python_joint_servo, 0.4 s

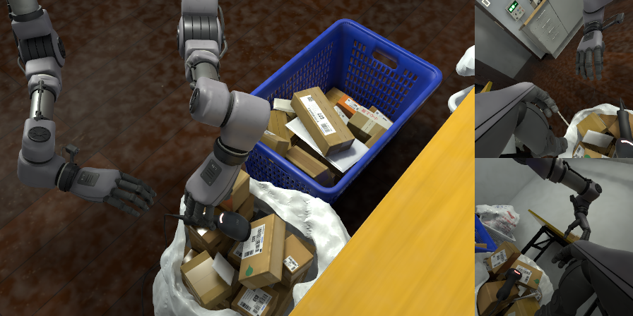R joints 13 -3 88 66 -69 -75, 544 -38 570, 30 54 -79, 30 73 61, 85, tips 15 -3 124, 25 97 125, 5 97 125, -15 97 122, -38 96 106. L joints 45 -9 72 18 -95 -58, 652 127 688, 9 13 -99, -41 91 8, 47, tips 15 -16 124, 23 -78 126, 5 -78 125, -14 -78 122, -35 -78 109. Torso joints 195. Base. Camera 1110 76 1551, -54 12 -84, 21 98 0
right.servo_j([0.231, -0.050, 1.528, 1.156, -1.198, -1.307])
right.gripper.move(0.085)
right.move_thumb(0.015, -0.003, 0.124)
right.move_index(0.025, 0.097, 0.125)
right.move_middle(0.005, 0.097, 0.125)
right.move_ring(-0.015, 0.097, 0.122)
right.move_little(-0.038, 0.096, 0.106)
left.servo_j([0.791, -0.164, 1.254, 0.308, -1.651, -1.021])
left.gripper.move(0.047)
left.move_thumb(0.015, -0.016, 0.124)
left.move_index(0.023, -0.078, 0.126)
left.move_middle(0.005, -0.078, 0.125)
left.move_ring(-0.014, -0.078, 0.122)
left.move_little(-0.035, -0.078, 0.109)
torso.move(0.195)
base.move(0.000, 0.000, 0.000)

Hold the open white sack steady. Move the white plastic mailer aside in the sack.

right.servo_j([0.230, -0.052, 1.554, 1.144, -1.209, -1.282])
right.move_thumb(0.015, -0.004, 0.124)
right.move_ring(-0.015, 0.096, 0.122)
right.move_little(-0.039, 0.096, 0.107)
left.servo_j([0.800, -0.165, 1.265, 0.308, -1.670, -1.013])
left.gripper.move(0.048)
left.move_thumb(0.015, -0.015, 0.124)
left.move_little(-0.034, -0.079, 0.109)
torso.move(0.164)
